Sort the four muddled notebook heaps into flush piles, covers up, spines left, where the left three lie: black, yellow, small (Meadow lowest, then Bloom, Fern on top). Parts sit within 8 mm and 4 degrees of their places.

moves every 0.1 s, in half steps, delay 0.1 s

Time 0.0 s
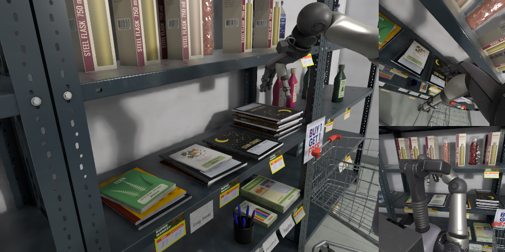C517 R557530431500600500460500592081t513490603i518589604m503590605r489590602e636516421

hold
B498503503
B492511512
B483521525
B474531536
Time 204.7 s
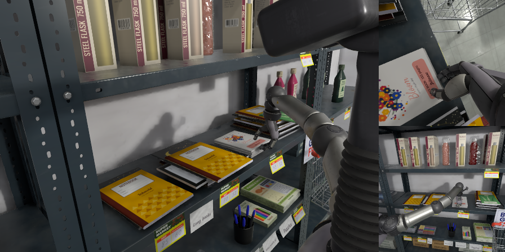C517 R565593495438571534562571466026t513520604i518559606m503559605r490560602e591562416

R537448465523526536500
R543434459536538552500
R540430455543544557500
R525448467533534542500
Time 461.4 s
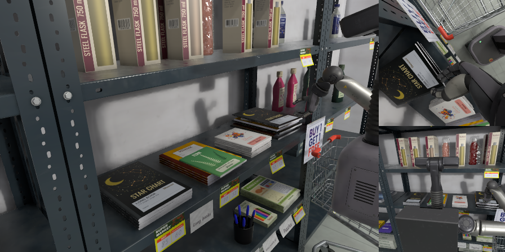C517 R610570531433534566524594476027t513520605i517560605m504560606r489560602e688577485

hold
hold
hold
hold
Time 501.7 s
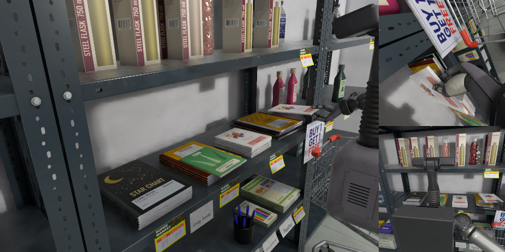C517 R634575537423481561485598512003t513530604i518546605m504546604r490545603e700596448

B466536500
B461542500
B459545500
B460544500
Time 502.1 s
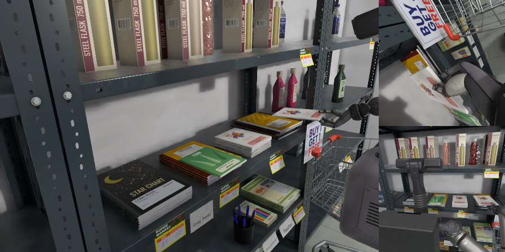C517 R633575514423481561485598512003t513530604i518545605m504546604r489545603e699596429

R497500501 B464540500
B470533500
B478523500
B489512500
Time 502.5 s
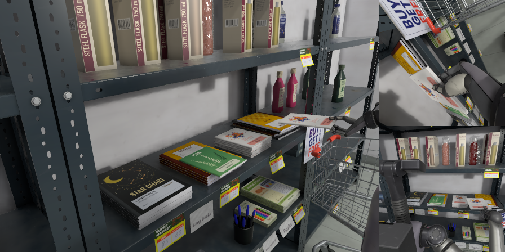C517 R632575492423481561485598512003t513530604i518545605m504546604r489545603e698596406

hold
hold
hold
hold
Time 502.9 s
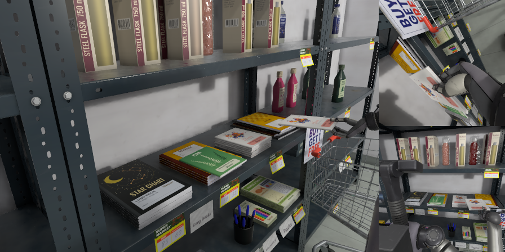C517 R631576491423481561485598512003t513530604i518545605m504546604r489545603e698595402

hold
hold
hold
R462498509500502500500
R425498519500504500500
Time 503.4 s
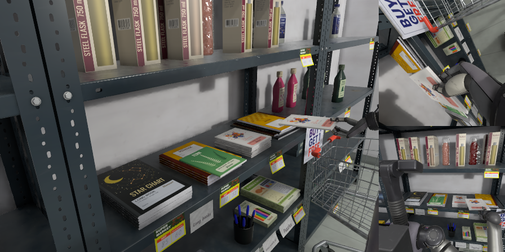C517 R632575490423481561485598512003t513530604i518545605m504546604r489545603e698596402

R382498529500506500500
R358500530500506500500
R335498526500508500500
R318500513499510502500
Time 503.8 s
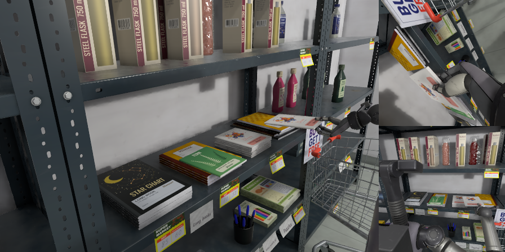C517 R616575495425481564486598512003t513530604i518545605m504546604r489545603e696589413

R320502490501512503500
R342506471500512500500
R395520471494508493500
R446532484486504486500
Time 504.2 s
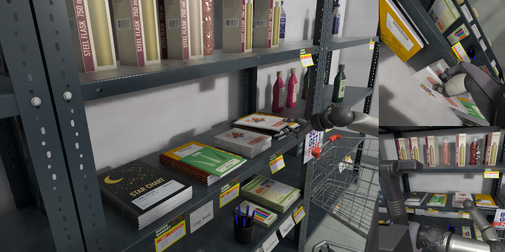C517 R586576496429482568487598513003t513530604i518545605m504546604r489545603e684579434

R482542496480502480500
R496540500480500480500
R498528499485500484500t501521491i498484493m499498499
Rt501516494i499488495m500499500r501497499
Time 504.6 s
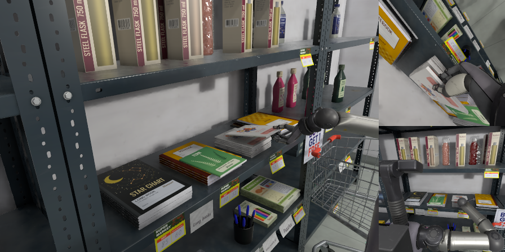C517 R580583494429495571497600503003t513530604i518545605m504546604r489545602e678576441

Rt500506499i499496499r500499500
R500498500t500499500i498502500m500501500r500501500
Rt500498500i499503500m500502500r500502500
Rt500497500i500504500m500504500r500504500
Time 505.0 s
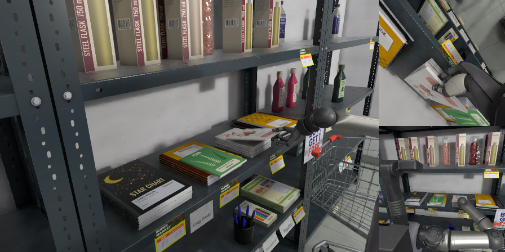C517 R579585494429501571500600499005t513529605i519546606m504547604r489546603e677575441

Rt500496500i500504500m501505500r500504500
Rt500492500i500512500m500511501r500511499
Ri500513499m500510501r500510499
Ri499512499m499506501r500509499
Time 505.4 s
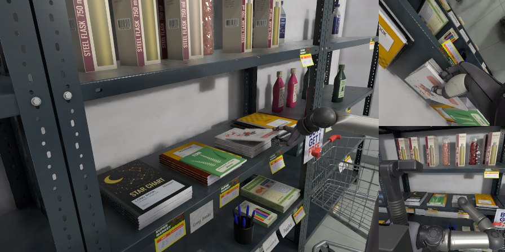C517 R579585494429501571500600500013t513525605i519551606m504551604r489550603e677575441

Ri499504499r501505500
Ri499498500r501502500
Rr500499500
R499500497
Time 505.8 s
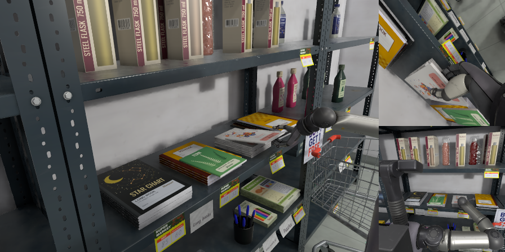C517 R579585494429501571500600500029t513520605i518563605m503560605r489561602e677575441

R498502499494500493500
R496508500487500484500
R492512504474500473500
R491518507465500463500
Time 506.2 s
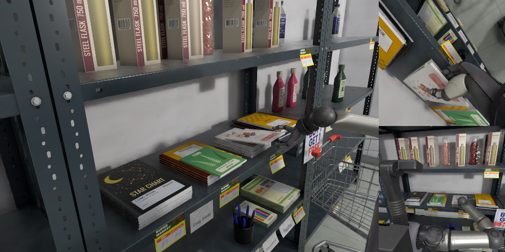C517 R579585494429505571504600496028t513519605i517560605m503560605r489560602e676575442

R489518507459500457500
R489518507457500456500m500499500
R490516505463500463500
R493512502472500472500
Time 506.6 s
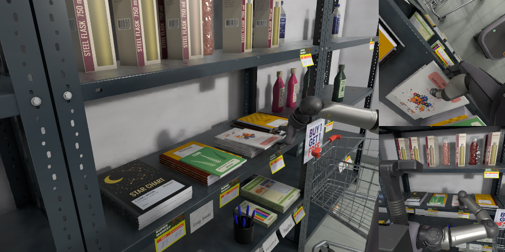C517 R578590496434537566526593474027t513519605i517560605m503559605r489560602e666569449

R501506496485500484500
R509502488
R518500481
R524498475m500501500
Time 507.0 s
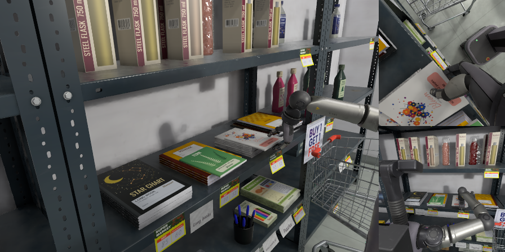C517 R578592495440553560537585463027t513519605i517559605m503559605r489560602e660566451

R525498473
R522498476
R513500483
hold
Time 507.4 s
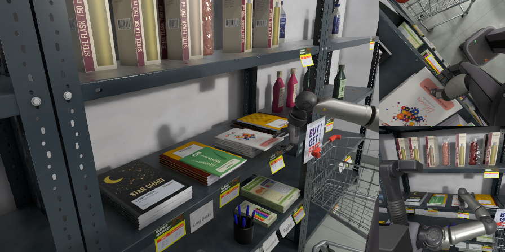C517 R582592491440553560537585463028t513519605i517559605m503559605r489560602e664568449

R501498496
hold
hold
hold
R500492478497486497500
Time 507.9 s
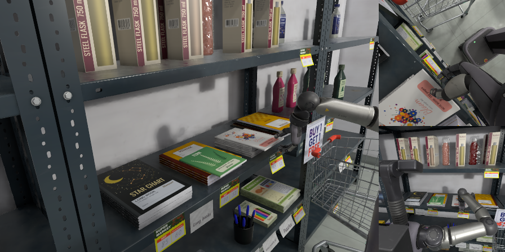C517 R583592490440553560537585463028t513519605i517559605m503560605r489560602e665568449

R495484462496472494500
R477476464496460494500
R460476481496458494500
R451482505496470494500e457484518
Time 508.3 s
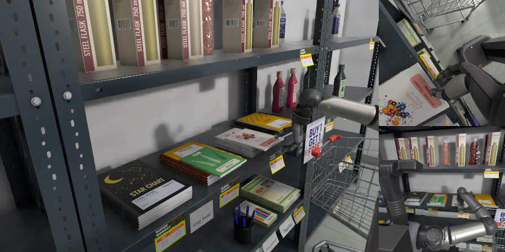C517 R581590485433556549545583468028t513519605i517559605m503560605r489560602e665567449

R454490521e454492519
R458496531e455494517
R461498537e458494514
R461498535e462492511
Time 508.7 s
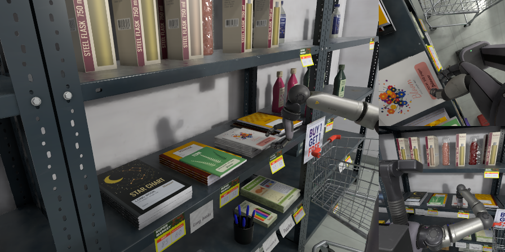C517 R574588488429558541550581471028t513519605i517560605m503560605r489560602e657565452

R465498532e465488508
R472500524e472492507
R480498518
hold
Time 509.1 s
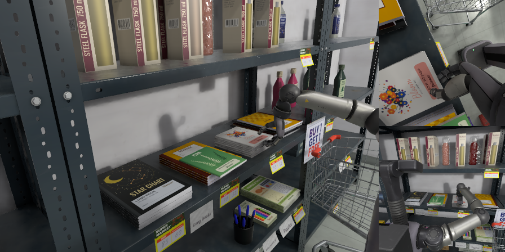C517 R568588494429558541550582471028t513519605i517560605m503560605r489560602e651563454

hold
R505492493
R512484485503502503500
R521464472508514512500
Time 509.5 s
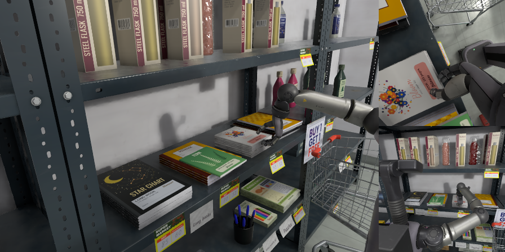C517 R567588495429558541550582471028t513519605i517560605m503560605r489560602e649563454

R529444462515526523500
R530430454522538532500
R527430457526540533500
R516450468519530524500
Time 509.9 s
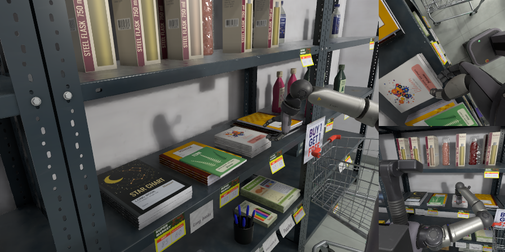C517 R572578489430544557534590473028t513519605i517560605m503560605r489560602e657563452

R508474484510516512500
hold
hold
hold
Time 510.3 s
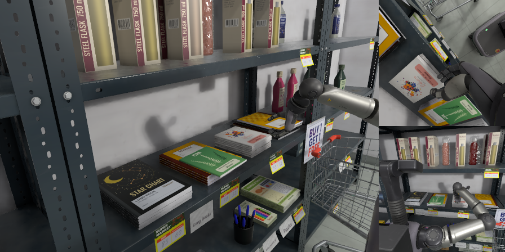C517 R574573487434534567524594476028t513519605i517560605m503560605r489560602e662564450

R468506467495500496500
R436514431492498493500
R399522394488498487500
R381526372487498484500
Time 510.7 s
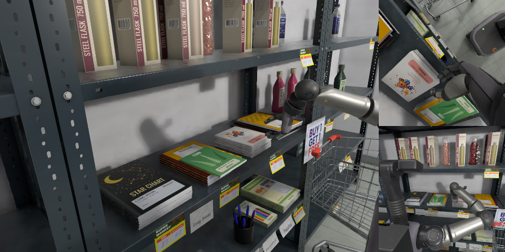C517 R570574483434536566525593474028t513519605i517560605m503560605r489560602e658562451

R374532363485498484500e360456514
R377536366485496484500e356466504
R398538389488496487500
R426538417491498490500
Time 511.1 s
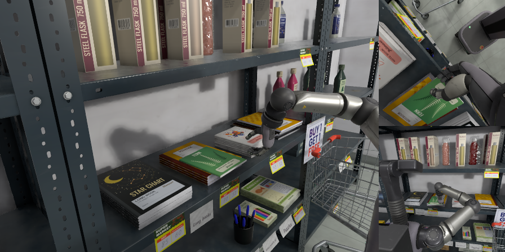C517 R546581458438549561535587466028t513519605i517560605m503560605r489560602e636554454

R459526450
hold
hold
hold
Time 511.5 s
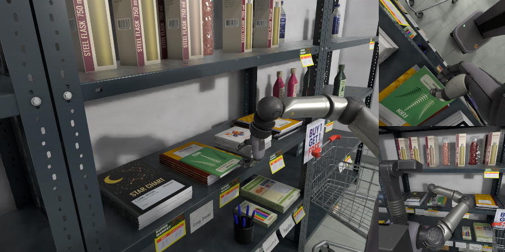C517 R539585450439553559538585463028t513519605i517560605m503560605r489560602e623552453

hold
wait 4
R500520500
R500540500
R500552500
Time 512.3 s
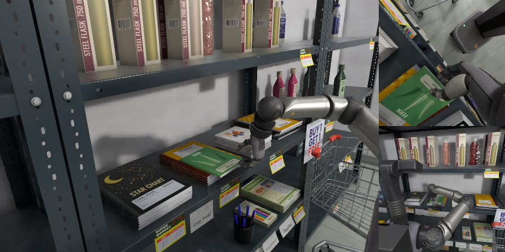C517 R539585450439553559538585463028t513519605i517560605m503560605r489560602e623553453

R498550499
R498532499
R499516497
hold
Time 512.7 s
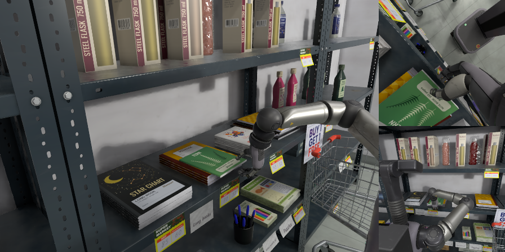C517 R539594451439553559538585463028t513519605i517560605m503560605r489560602e624556454

R501500498
hold
R498498499
R491498507
R482498515
